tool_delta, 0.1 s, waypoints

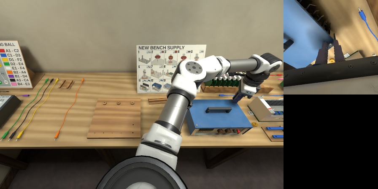R 500 507 421, 1 100 0, 48 0 88, 16. Base. Head 0 48. Camera 616, 0 74 67, 100 0 0

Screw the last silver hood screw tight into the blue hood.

R500500500500500465500 B500500500 E499498
